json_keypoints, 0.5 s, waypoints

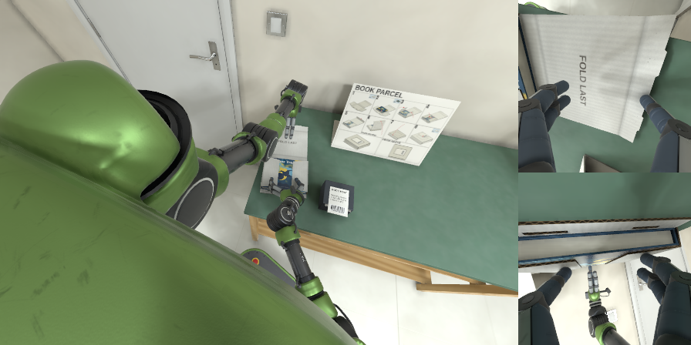R 446 209 47, 56 66 -50, -73 68 8, 96, tips 0 -57 145, 12 58 146, -12 55 147. L 704 372 40, -23 -15 -96, 81 52 -28, 101, tips 0 60 145, 12 -58 147, -12 -57 147. Base. Camera 82 43 809, 37 32 -87, 65 -76 0
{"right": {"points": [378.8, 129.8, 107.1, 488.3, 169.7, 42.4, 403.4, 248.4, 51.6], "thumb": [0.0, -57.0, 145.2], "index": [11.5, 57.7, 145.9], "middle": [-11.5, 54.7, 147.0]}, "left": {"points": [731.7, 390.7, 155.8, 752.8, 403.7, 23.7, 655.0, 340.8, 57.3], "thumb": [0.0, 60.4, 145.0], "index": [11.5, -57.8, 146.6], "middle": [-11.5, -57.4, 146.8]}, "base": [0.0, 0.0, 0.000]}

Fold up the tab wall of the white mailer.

{"right": {"points": [382.4, 129.4, 92.3, 488.6, 169.9, 23.9, 406.3, 246.6, 35.0], "thumb": [0.0, -55.2, 145.9], "index": [11.5, 54.9, 146.9], "middle": [-11.5, 55.1, 146.9]}, "left": {"points": [729.1, 389.0, 150.1, 736.8, 393.6, 19.8, 655.1, 341.1, 53.8], "thumb": [0.0, 33.4, 146.0], "index": [11.5, -57.7, 147.2], "middle": [-11.5, -57.8, 146.8]}, "base": [-0.1, -0.1, 0.000]}
